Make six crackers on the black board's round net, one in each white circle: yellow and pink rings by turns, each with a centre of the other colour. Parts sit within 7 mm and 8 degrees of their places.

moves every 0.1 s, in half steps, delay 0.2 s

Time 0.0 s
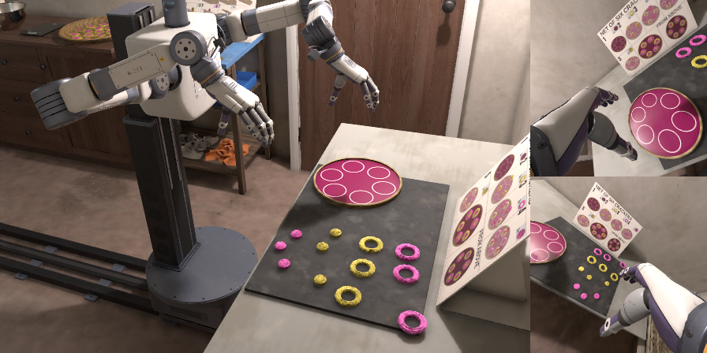C533 R483634509500600500592500461096t515488623i521606624m504606625r487607622l472604602e382613517 L556659590500600500408500539096t515512623i521394624m504394625r487393622l472396602e539614683

hold
B505500500
B517500500
B533500500
B547500500
B556500500
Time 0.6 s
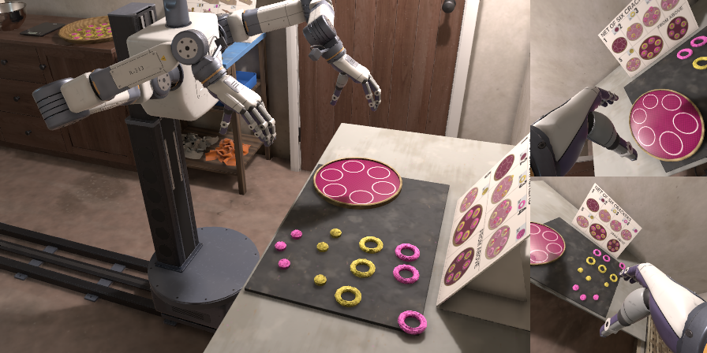C533 R488633508501600500592499461096t515488623i521606624m504606625r487607622l472604602e388613514 L560658588501600500408501539096t515512623i521394624m504394625r487393622l472396602e545614681

B558500500
B552500500
B540500500
B524500500
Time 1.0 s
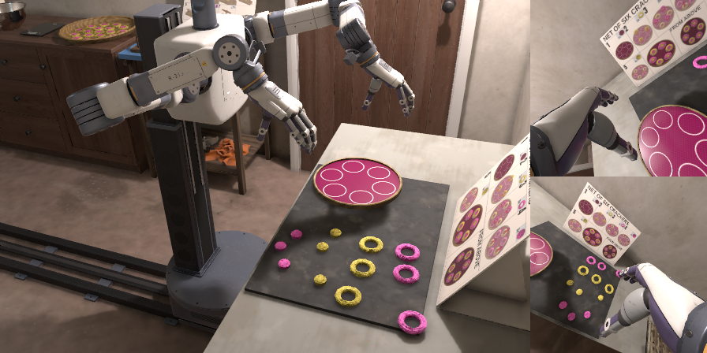C533 R511635498500600500592500461096t515488623i521606624m504606625r487607622l472604602e409613505 L583660578500600500408500539096t515512623i521394624m504394625r487393622l472396602e566614672

hold
hold
hold
hold
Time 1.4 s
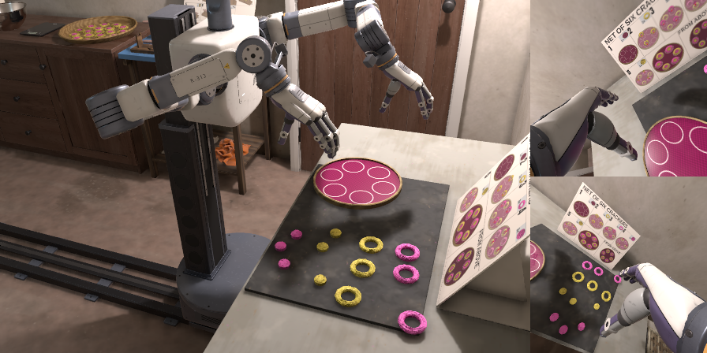C533 R516634496500600500592500461096t515488623i521606624m504606625r487607622l472604602e415613503 L588659576500600500408500539096t515512623i521394624m504394625r487393622l472396602e571615670

hold
hold
hold
hold
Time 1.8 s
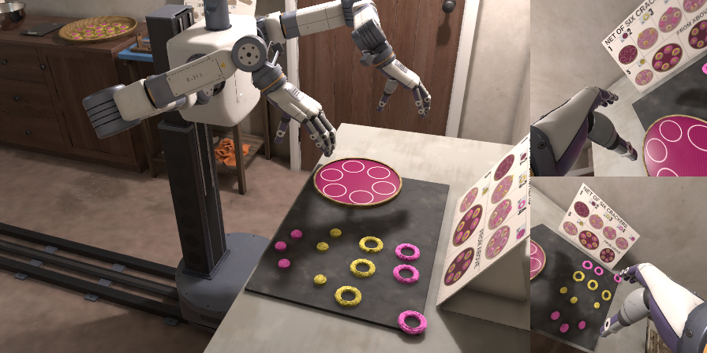C533 R516634496500600500592500461096t515488623i521606624m504606625r487607622l472604602e415613503 L588659576500600500408500539096t515512623i521394624m504394625r487393622l472396602e571614670

hold
hold
hold
hold
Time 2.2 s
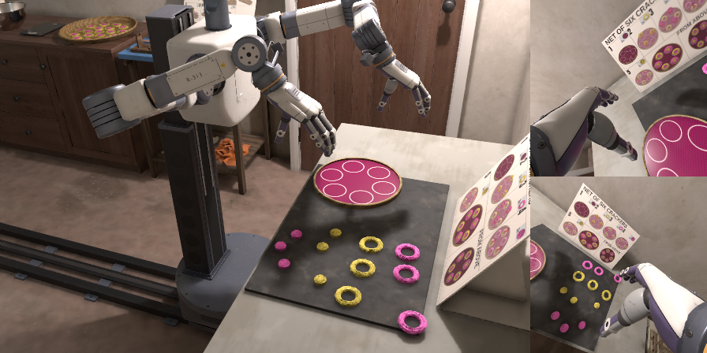C533 R515634496500600500592500461096t515488623i521606624m504606625r487607622l472604602e415613503 L588659576500600500408500539096t515512623i521394624m504394625r487393622l472396602e571614670

Ri501500500m501500500r500484501l500495502
Ri502500500r500456492l502471507
Ri502500500m502500500r502439465l506443491
Rr503454448l507443463
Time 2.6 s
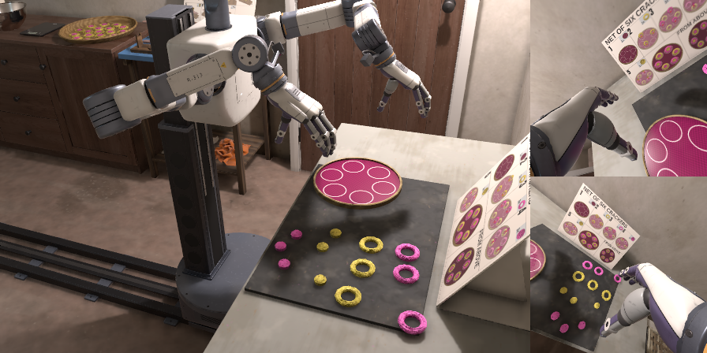C533 R515634496500600500592500461096t515488623i522605624m505606625r487585622l472594607e415613503 L588659576500600500408500539096t515512623i521394624m504394625r487393622l472396602e571614670

Rl504469455
Rl500493469
Rl500500490
Rr500501496l501500495
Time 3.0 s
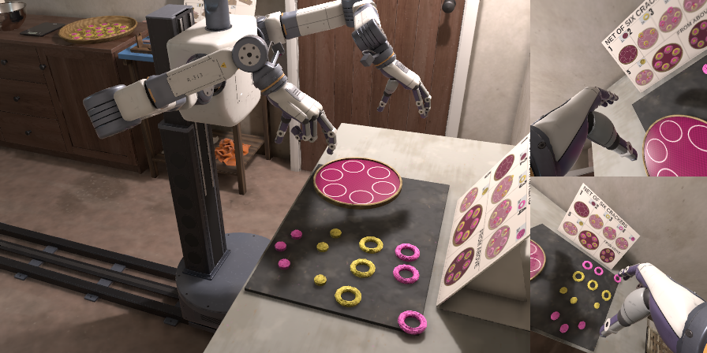C533 R515634496500600500592500461096t515488623i523606624m506606625r490539570l478538563e415613503 L588659576500600500408500539096t515512623i521394624m504394625r487393622l472396602e571614670

R501504497r500501496l501501497
R499512487502504499500l500500498
R499530473503508498500l500501500
R498550460505512497500e499554489
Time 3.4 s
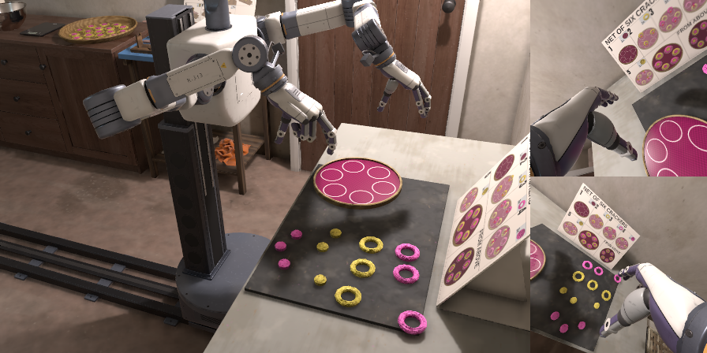C533 R515636494500600501591500460096t515488623i523606624m506606625r490540566l479539560e415614503 L588659576500600500408500539096t515512623i521394624m504394625r487393622l472396602e571614670

R503570452507514496500e502570487
R511588450508514498500e515584485
R525606459508512498500l500499500e527600483
R542620472507510501500e541606487
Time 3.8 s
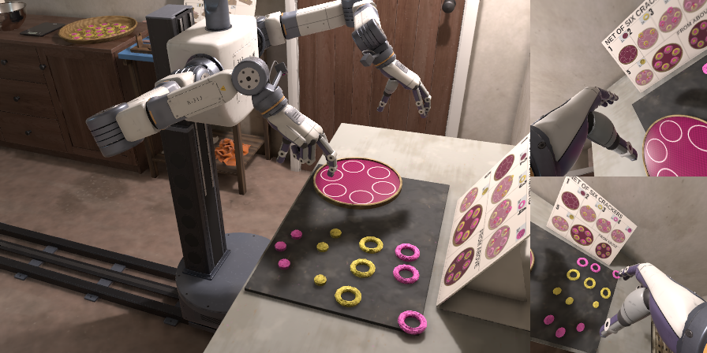C533 R517650485503600506587500452096t515488623i523606624m506606625r490540566l479540560e416628500 L588659576500600500408500539096t515512623i521394624m504394625r487393622l472396602e571614670

R562622493505506502500e560604489
R579618515504500503500e574598493
R592610538499494503500e584592499
R599594555495490503500e591578504
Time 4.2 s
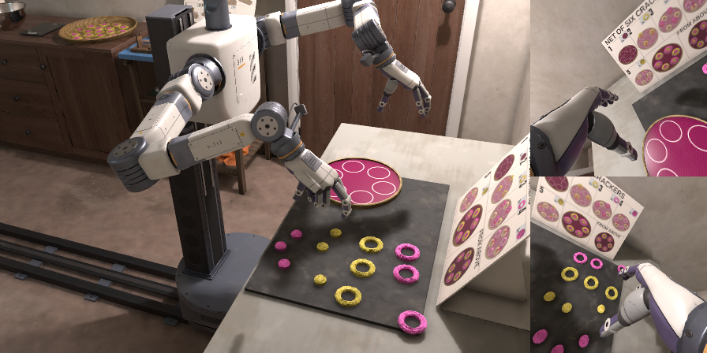C533 R530675485502599510586504449096t515488623i523606624m506606625r490540566l479539560e427649498 L588659576500600500408500539096t515512623i521394624m504394625r487393622l472396602e571614670

R599576564492488502500e593562508
R595558568489488501500e588546510
R582540565488488500500e578532512
R565526555490488499500e561522512
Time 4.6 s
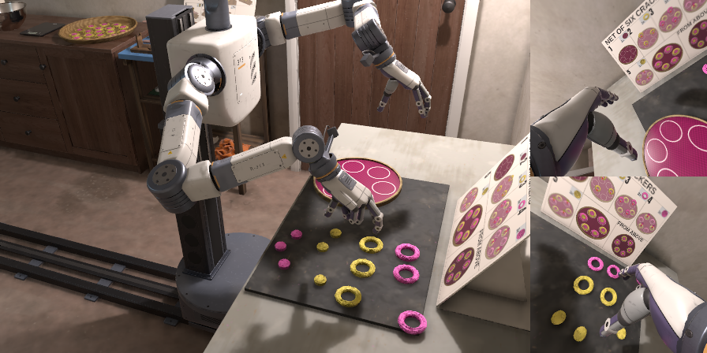C533 R547688496499600506590503456096t515488623i523606624m506606625r490540566l479539560e445662499 L588659576500600500408500539096t515512623i521394624m504394625r487393622l472396602e571615670

R544516537492492498500e542514509
R523508521
R508502507499498498500
R501500502
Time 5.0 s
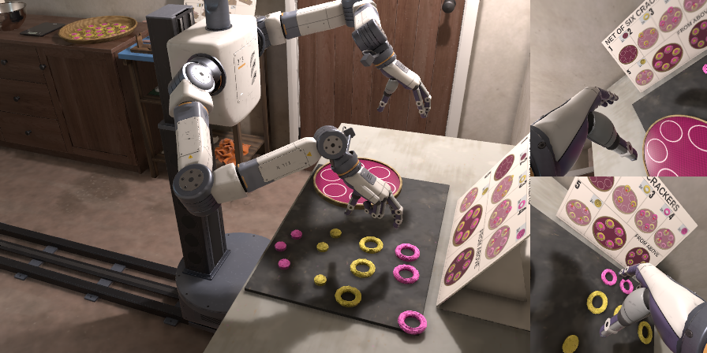C533 R557692504500600500592500461096t515488623i523606624m506606625r490540566l479539560e455665501 L588659576500600500408500539096t515512623i521394624m504394625r487393622l472396602e571614670

hold
hold
R500506500t500503501i500496501m500496500 L500494500
R500512500t500512501i500492501m500488500 L500486500
R500522500m500488500 L500474500
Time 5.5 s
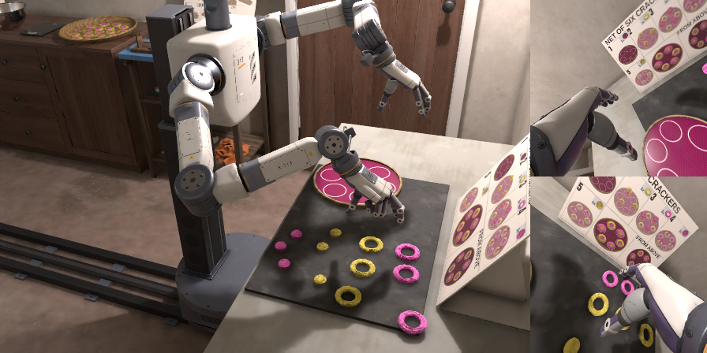C533 R557692504500600500592500461096t515488623i523605624m506606625r490540566l479539560e455666501 L588659576500600500408500539096t515512623i521394624m504394625r487393622l472396602e571614670

R500528500t500505500i501495500m500495500 L500464500
R500542500t500502500i501495500m500497500 L500454500
R500550500t500507501i500496501m500496500r500500499l500500499 L500446500
R500544500t500502500i500498500m500499500r499500500l501500500 L500442500
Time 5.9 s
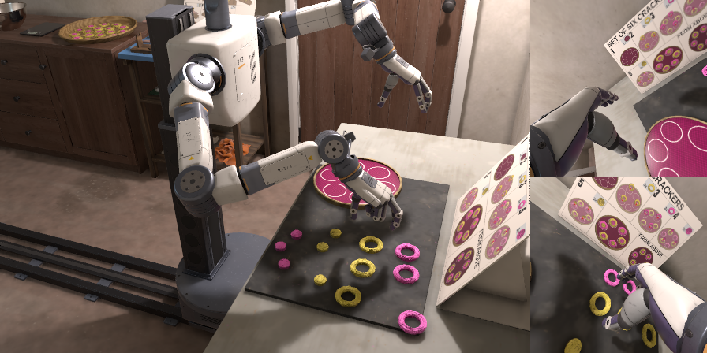C533 R557698504500600500592500461081t515498624i524595625m506595625r490540566l479539560e454667502 L588652576500600500408500539096t515512623i521394624m504394625r487393622l472396602e570611670

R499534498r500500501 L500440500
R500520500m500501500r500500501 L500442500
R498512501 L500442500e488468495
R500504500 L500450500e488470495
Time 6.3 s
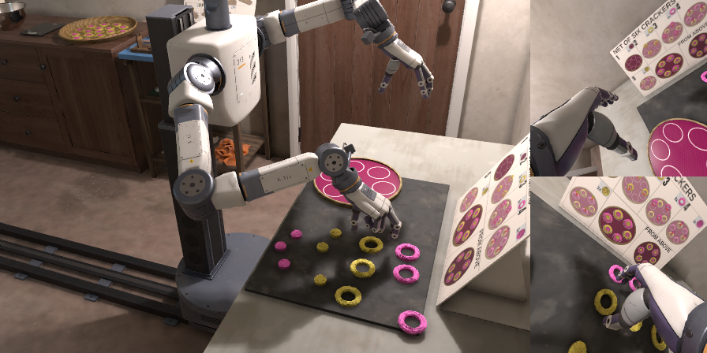C533 R557705504500600500592500461077t515501624i524593625m506593625r490540566l479539560e453670503 L588640576500600500408500539096t515512623i521394624m504394625r487393622l472396602e569607669

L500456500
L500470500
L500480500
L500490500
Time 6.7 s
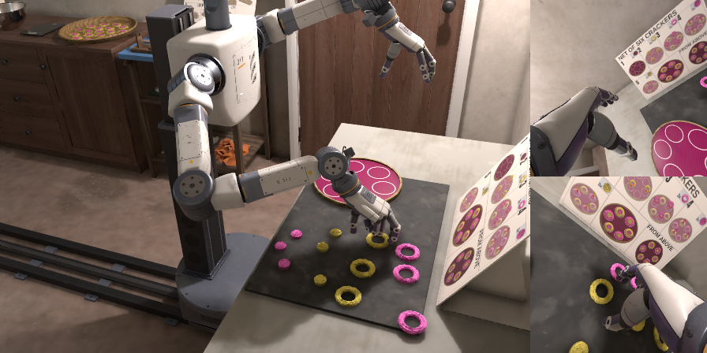C533 R557706504500600500592500461078t515500624i524593625m506593625r490540566l479539560e453670503 L588631576500600500408500539096t515512623i521394624m504394625r487393622l472396602e567602668

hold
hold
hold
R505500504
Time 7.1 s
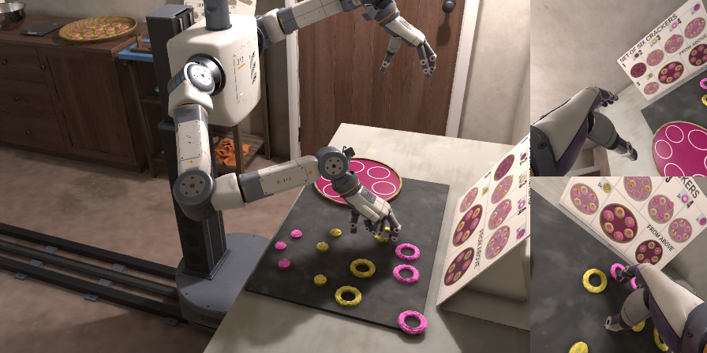C533 R557706504500600500592500461078t515500624i524593625m506593625r490540566l479539560e453670503 L588630576500600500408500539096t515512623i521394624m504394625r487393622l472396602e566601668

R509498509500498500500
R515498515500496500500
R522498520500494500500
R532500528500492500500
R539500533498492501500
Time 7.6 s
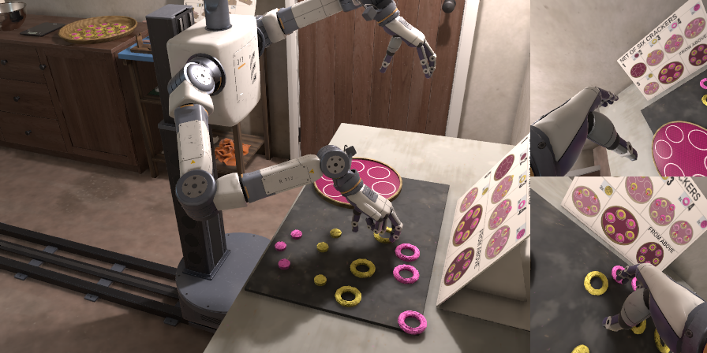C533 R560706507500600500593500463078t515500624i524593625m506593625r490540566l479539560e456671504 L588630576500600500408500539096t515512623i521394624m504394625r487393622l472396602e567601668

R535500531500492500500
R527502524500494500500
R514502513500496500500
R507502508
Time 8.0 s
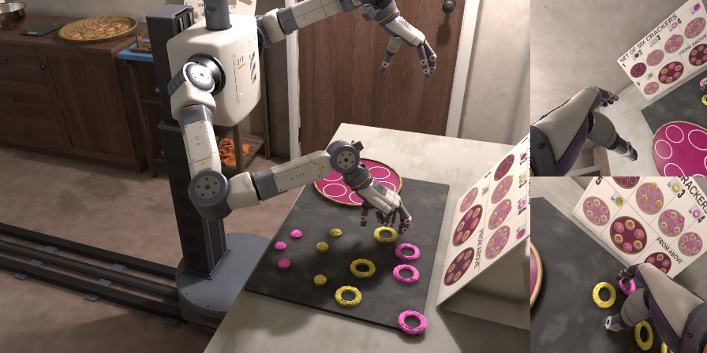C533 R566706512500600500595500468078t515500624i524593625m506593625r490540566l479539560e463673506 L588630576500600500408500539096t515512623i521394624m504394625r487393622l472396602e566601668

hold
hold
hold
hold
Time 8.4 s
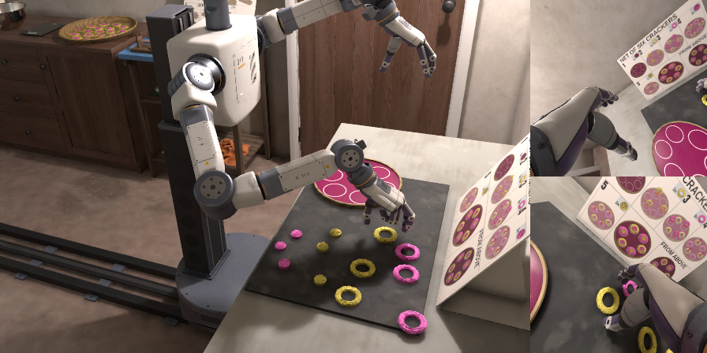C533 R568706513500600500595500469078t515500624i524593625m506593625r490540566l479539560e464673506 L588630576500600500408500539096t515512623i521394624m504394625r487393622l472396602e567601668

hold
R500502500
R502506499
R502510499
R502512499
R500512500
R500510500
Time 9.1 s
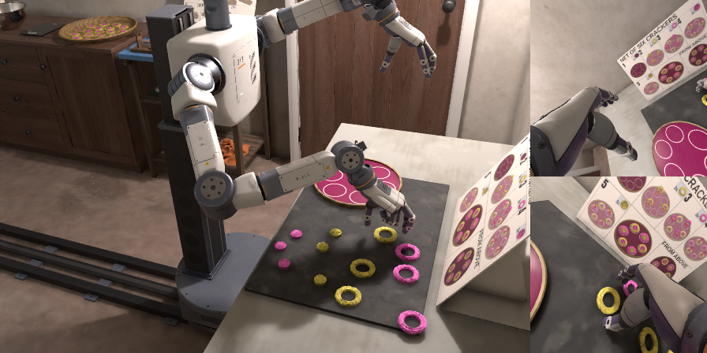C533 R568707513500600500595500469078t515500624i524593625m506593625r490540566l479539560e464674507 L588630576500600500408500539096t515512623i521394624m504394625r487393622l472396602e567601668

R500510500
R500510500
R500512500
R501510502
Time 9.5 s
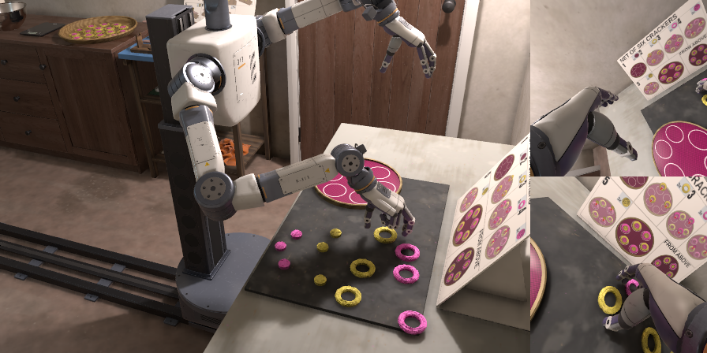C533 R568710513500600500595500469078t515500624i524593625m506593625r490540566l479539560e464675507 L588630576500600500408500539096t515512623i521394624m504394625r487393622l472396602e567601668

R501510502
R500510500
R500512500
R500512500
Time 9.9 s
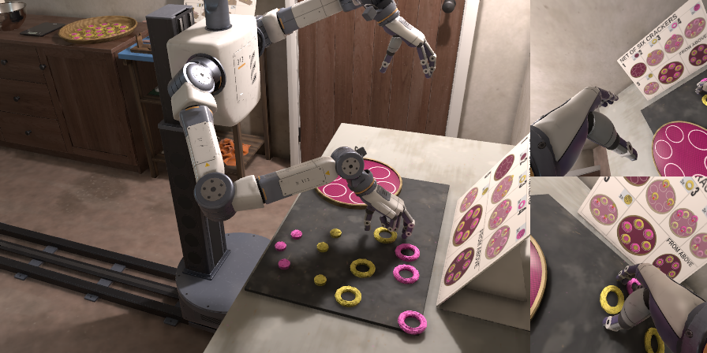C533 R568712513500600500595500469078t515500624i524593625m506593625r490540566l479539560e463675507 L588630576500600500408500539096t515512623i521394624m504394625r487393622l472396602e567601668

R500512500
R500510500
R500500500
hold
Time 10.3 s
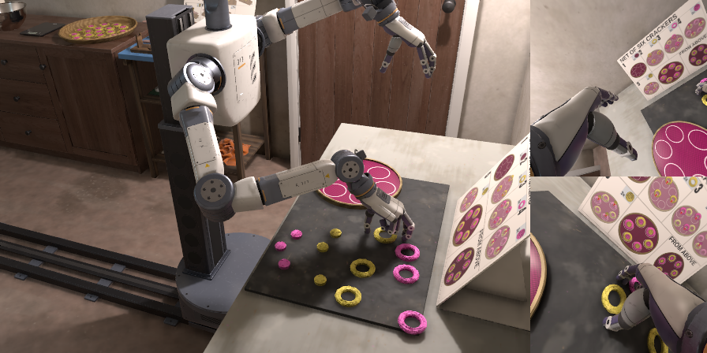C533 R568713513500600500595500469078t515500624i524593625m506593625r490540566l479539560e463676508 L588630576500600500408500539096t515512623i521394624m504394625r487393622l472396602e567601668

hold
hold
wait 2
Rt500505500i500495500m500495500
Rt500512500i500488500m500488500
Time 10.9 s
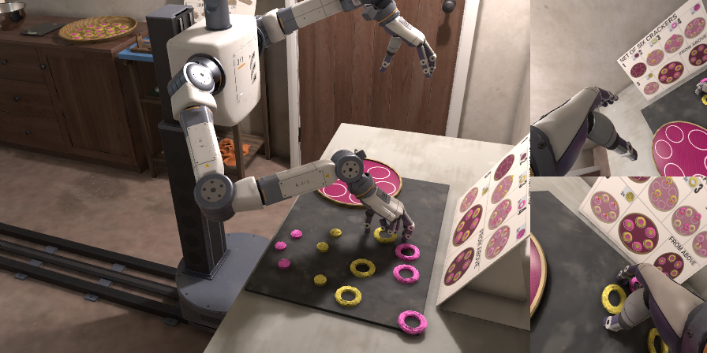C533 R568713513500600500595500469078t515500624i524593625m506593625r490540566l479539560e463676508 L588630576500600500408500539096t515512623i521394624m504394625r487393622l472396602e567601668

R498502501t500512500i500488500m500488500
Rt500511500i500489500m500488500
Rt500503500i500499500m500499500r500500499
Rt500507500i499498500m500498500r500500497l500501498
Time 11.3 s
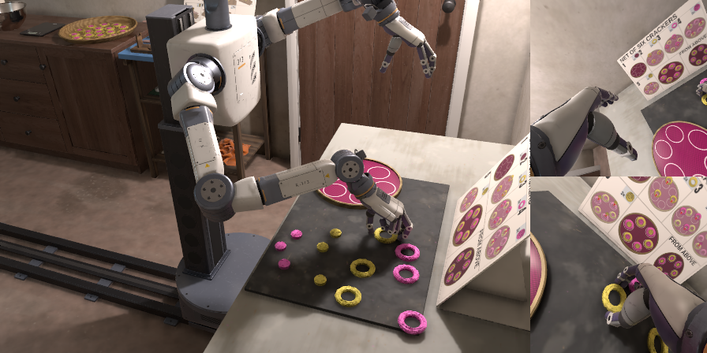C533 R568713513500600500595500469055t515511624i524581626m506581625r490540566l479539560e463676508 L588630576500600500408500539096t515512623i521394624m504394625r487393622l472396602e567601668

Rt501512499i499497500m500497499l500500497
Rt500511499r500500497l501500497
Rt500512499i500493499m500493499r500500497l501500497
Rr500500497
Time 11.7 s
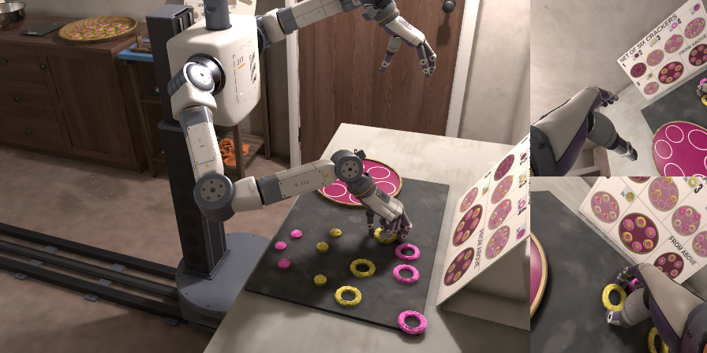C533 R568713513500600500595500469053t515513624i524581626m506582625r490540563l479539557e463676508 L588630576500600500408500539096t515512623i521394624m504394625r487393622l472396602e567601668

Rr500500497l500500498
Rr500500497l500500498
R500498500
R500492500t501512499r500501497l500501498
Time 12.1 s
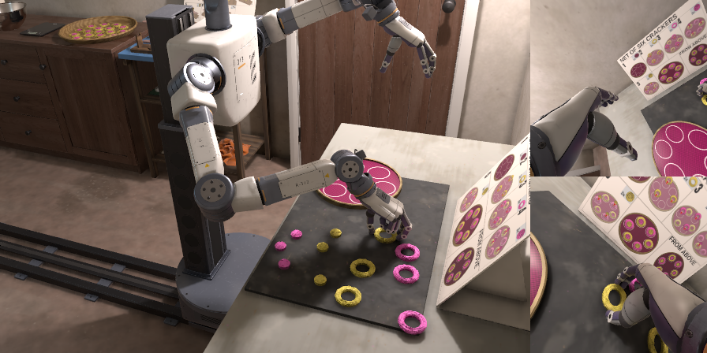C533 R568713513500600500595500469053t515513625i524580625m506581625r490540560l479539554e463676508 L588630576500600500408500539096t515512623i521394624m504394625r487393622l472396602e567601668

R501482502
R502468503500502500500
R503462517500506500500r499501499l500501499
R506460540500508500500
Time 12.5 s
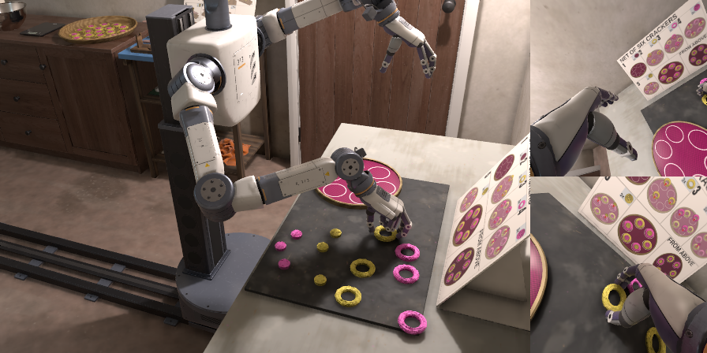C533 R568710514500600500595500469053t515513625i524580625m506581625r490541557l479540552e464675507 L588630576500600500408500539096t515512623i521394624m504394625r487393622l472396602e567601668

R509462566500508500500
R512468587500508500500r500502499l500501499
R512478601500510500500
R514484607500510500500
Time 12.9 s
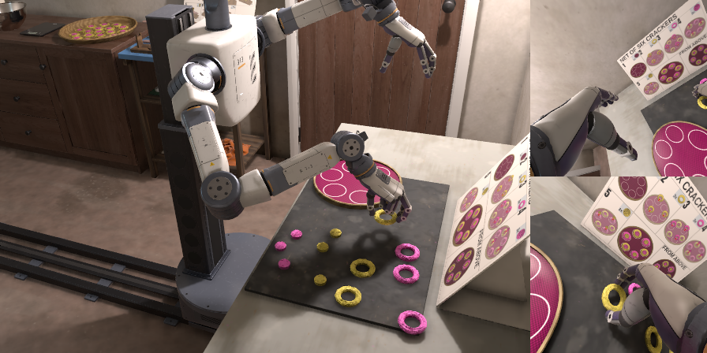C533 R569703525500600500593500463053t515513625i524580625m506581625r490542556l478541551e470676510 L588630576500600500408500539096t515512623i521394624m504394625r487393622l472396602e566601668

R514490607500508500500
R516494610501508502500
R515498609501510502500e564514549
R514502607500510500500
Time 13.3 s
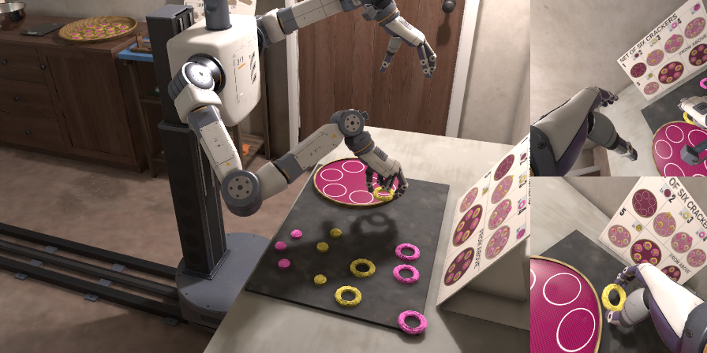C533 R572700547500600500591500458053t515513625i524580625m506581625r490543556l478542551e481680518 L588630576500600500408500539096t515512623i521394624m504394625r487393622l472396602e566601668

R514506607500508500500
R515510609500508500500
R512512601500508500500
R510516588500508500500
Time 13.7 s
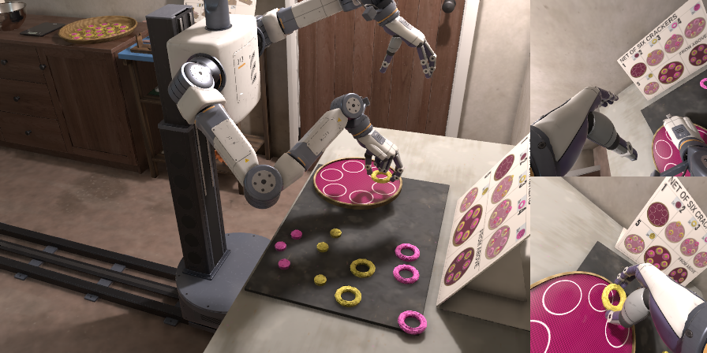C533 R575701568500600500588500452053t515513625i524580625m506581625r490543556l478542551e494683530 L588630576500600500408500539096t515512623i521394624m504394625r487393622l472396602e567601668

R508518569500508500500
R507518549501506502500e525504537
R504514532500504500500
R503508517500504500500
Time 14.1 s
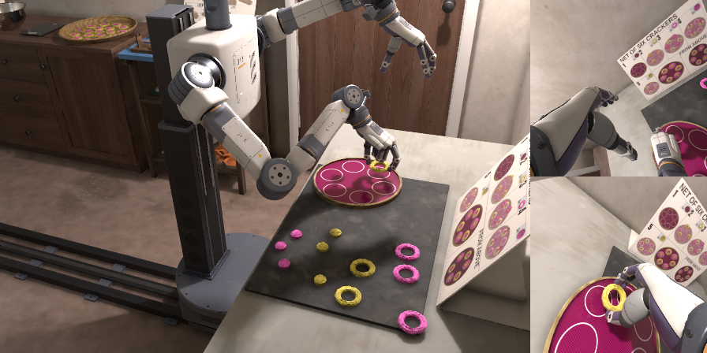C533 R577705583500600500585500447053t515513625i524580625m506581625r490543556l478542551e500686540 L588630576500600500408500539096t515512623i521394624m504394625r487393622l472396602e567601668

R500504509
R499502503
hold
hold
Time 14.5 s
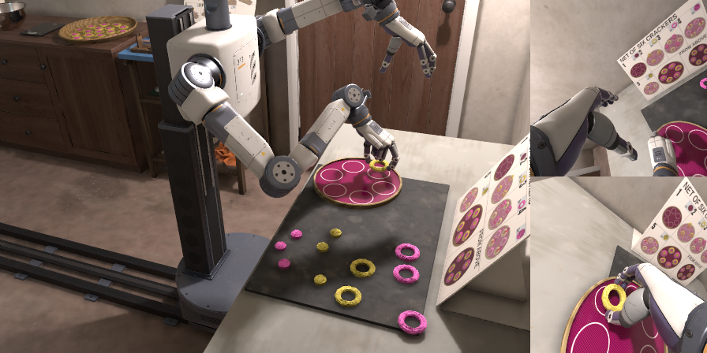C533 R577706585500600500584500446053t515513625i524580625m506581625r490543556l478542551e502686542 L588630576500600500408500539096t515512623i521394624m504394625r487393622l472396602e566601668

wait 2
R501510502
R501520502
R498524501
R500520500
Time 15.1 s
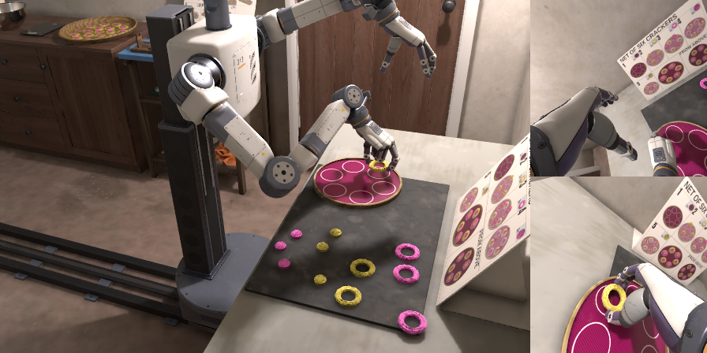C533 R577708586500600500584500446053t515513625i524580625m506581625r490543556l478542551e501687543 L588630576500600500408500539096t515512623i521394624m504394625r487393622l472396602e567601668

R500516500
R500510500t501509499i499495500m500496499
Rt500503500i500498500m500499500
R500498500t500499500i500501500m500501500
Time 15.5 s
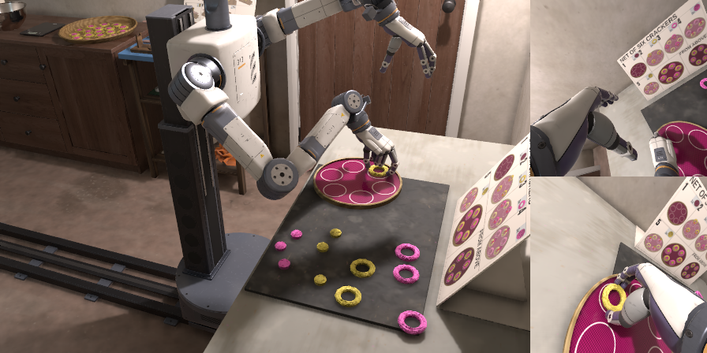C533 R577711586500600500584500446053t516512625i524580625m506581625r490543556l478542551e500688543 L588630576500600500408500539096t515512623i521394624m504394625r487393622l472396602e567601668

Rt500497500i500503500m500503500
Rt500495500i500505500m500505500
Rt500495500i500505500m500505500r500498504l500498504
Rt500497500m500503500r500499504l500499503
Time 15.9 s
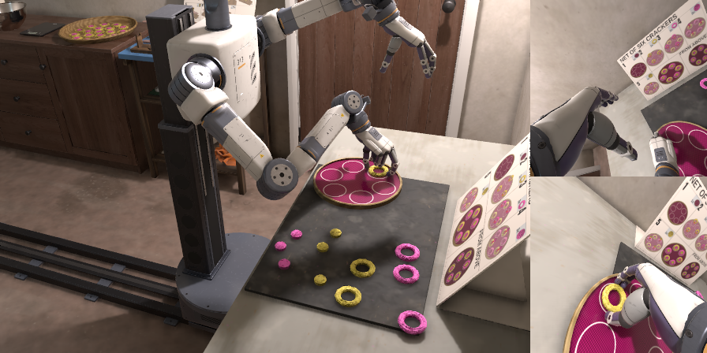C533 R577711586500600500584500446059t515509625i524584625m506584625r490543556l478542551e500688543 L588630576500600500408500539096t515512623i521394624m504394625r487393622l472396602e567601668

Rr500498507l501498506
R500496500l501500503
R500490500r500500503l500500503
R498478497500498500500t500497500i500503500m500503500r500500502l500500502
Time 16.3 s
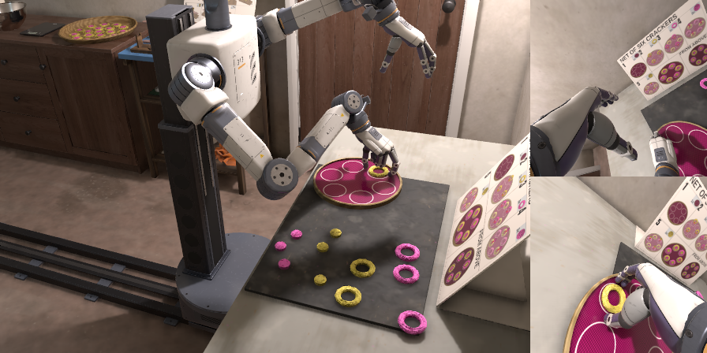C533 R577710586500600500584500446065t515506625i524587625m506587625r490540563l478540557e500688543 L588630576500600500408500539096t515512623i521394624m504394625r487393622l472396602e567601668

R497468490500494500500r500500502
R493464472500490500500
R487468448500486500500r500500501l501500501
R479472420500484500500e457480428
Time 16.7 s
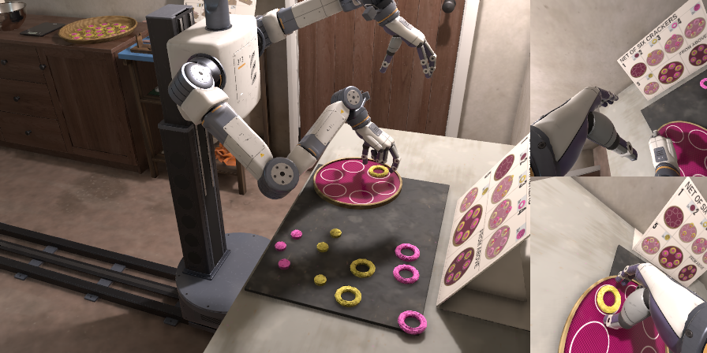C533 R576705584500600500586500449070t515504625i524589625m506589625r490541565l478540558e500686540 L588630576500600500408500539096t515512623i521394624m504394625r487393622l472396602e567601668

R471478399500482500500l500499501
R467484388500482500500
R466492386500482500500
R467496383500484500500
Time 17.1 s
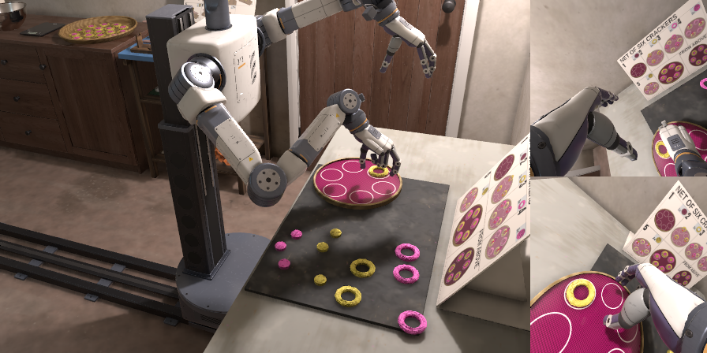C533 R571700565500600500591500459071t515503625i524590625m506590625r490541566l478539560e489682525 L588630576500600500408500539096t515512623i521394624m504394625r487393622l472396602e567601668

R468500385500484500500
R468500385500484500500
R467504383500482500500e412462444
R468504385500482500500
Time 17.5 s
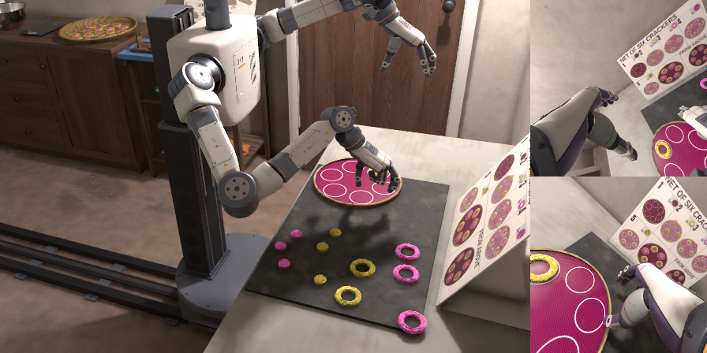C533 R564700539500600500596500472071t515503625i524590625m506590625r490541566l478539560e471678512 L588630576500600500408500539096t515512623i521394624m504394625r487393622l472396602e567601668

R468508385500484500500
R468508385500484500500
R468512385500484500500
R469512387500484500500
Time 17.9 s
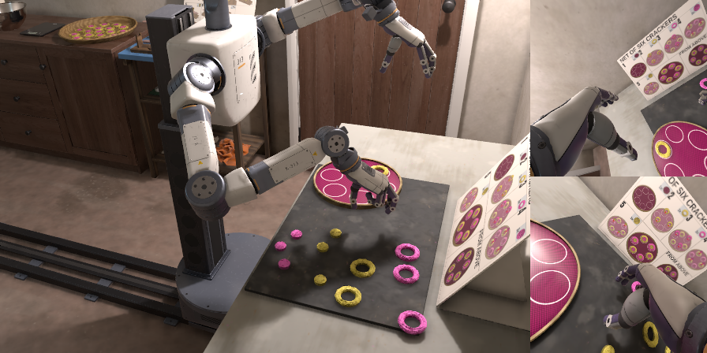C533 R558701519500600500598500482071t515503625i524590625m506590625r490541566l478539560e456670503 L588630576500600500408500539096t515512623i521394624m504394625r487393622l472396602e567601668

R467516383500484500500
R470518393500484500500
R474518407500482500500
R481518428500484500500
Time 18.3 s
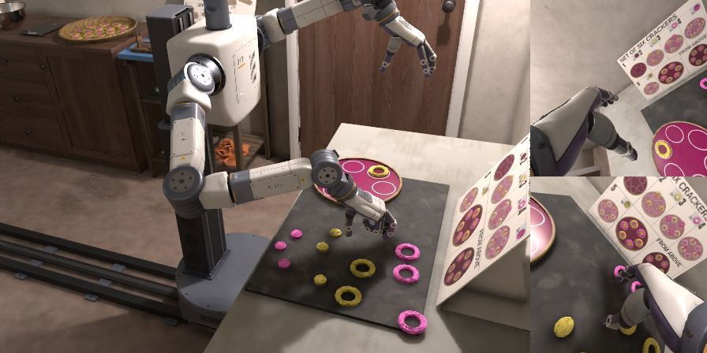C533 R552704496500600500600500493071t515503625i524590625m506590625r490541566l478539560e446665500 L588630576500600500408500539096t515512623i521394624m504394625r487393622l472396602e567601668

R485516449500488500500
R490514466500492500500t500501500i500499500m500499500
R494508481t500506500i499496500m500497500r500500499l501501499
R497504490500498500500t500501500i500499500m500499500r500500501l501500500
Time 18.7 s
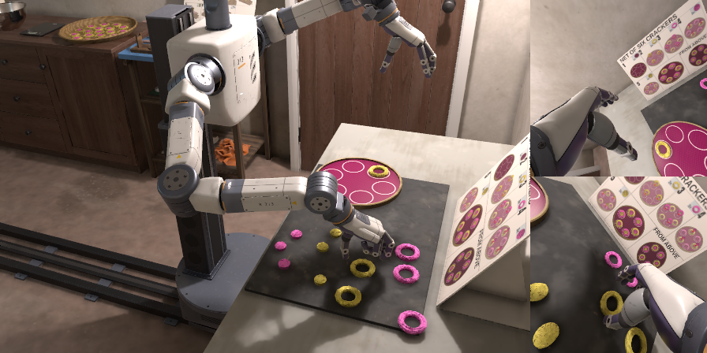C533 R549707485500600500600500503071t515504625i524589625m506589625r490541566l478539560e445664500 L588630576500600500408500539096t515512623i521394624m504394625r487393622l472396602e567601668

Rt500505500i500497500m500497500r500500499l500500499
Rt500501500m500499500r500500501l500500501
Rt500506500i500496500m500497500r500500499l500500499
Rt500499500i500501500m500501500r500500501l500500501
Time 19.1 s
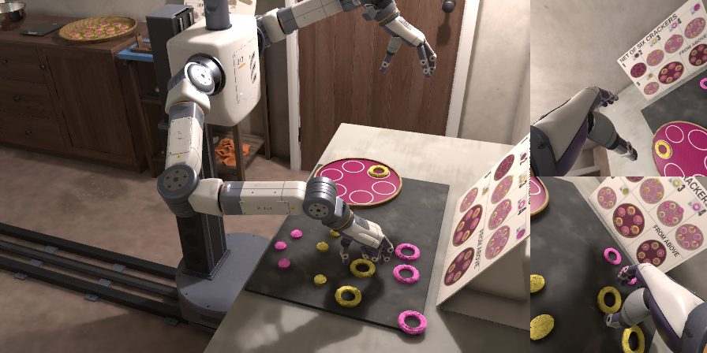C533 R548708483500600500600500503062t515509625i524585625m506586625r490540566l479539559e445664500 L588630576500600500408500539096t515512623i521394624m504394625r487393622l472396602e567601668

Rm500501500
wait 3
R500510500
R500520500
R500526500
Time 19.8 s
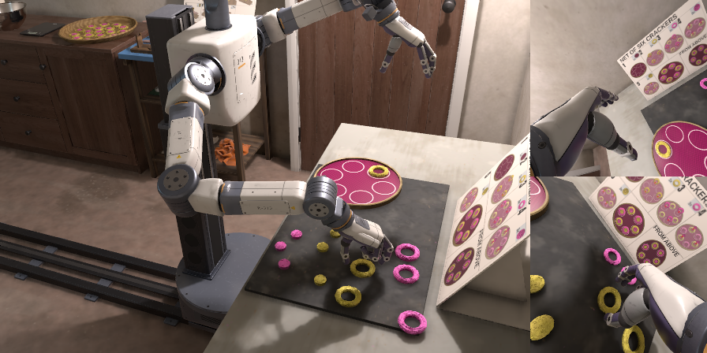C533 R548708483500600500600500503064t515507625i524587625m506587625r490540566l478539560e445665500 L588630576500600500408500539096t515512623i521394624m504394625r487393622l472396602e567601668

R501522502
R501516502
R500510500497498499500t500505500i500494500m500494500
Rt500501500i500499500m500499500
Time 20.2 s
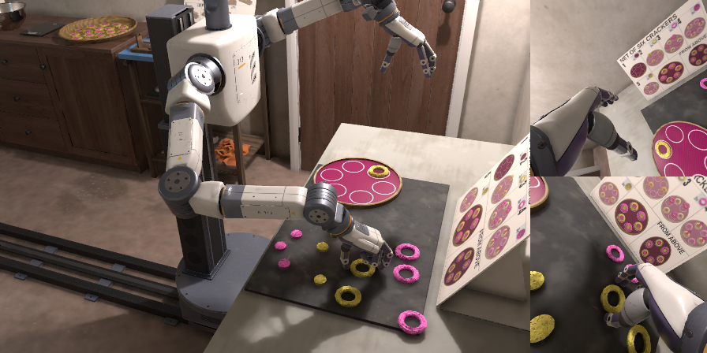C533 R548713484500600500600500503064t515508625i524586625m506587625r490540566l478539560e445666501 L588630576500600500408500539096t515512623i521394624m504394625r487393622l472396602e567601668

R498502501500496500500t500506500i500497500m500497500r500500498l501500498
Rt500504500i500495500m500495500r500499500l501500500
Ri500495500m500495500
Rt500499500i500495500m500495500r500500501
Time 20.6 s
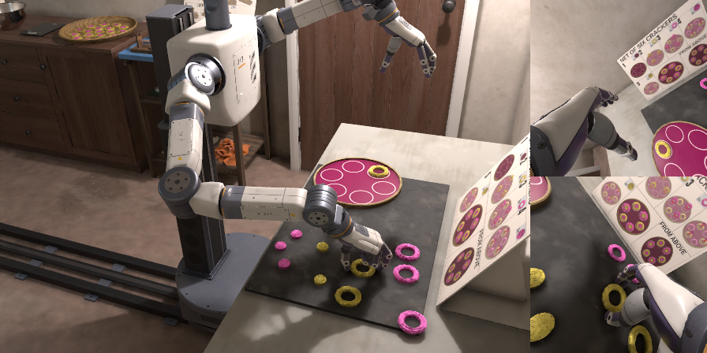C533 R548713484500600500600500506055t515512625i524581625m506582625r490540566l479539559e445666501 L588630576500600500408500539096t515512623i521394624m504394625r487393622l472396602e567601668

Rt500503500i500499500m500499500
Rt500509499i499498500m500498499r500501498l500500498
Rt501514498i499497499m500497499r500500497
Rr500500497l501500497
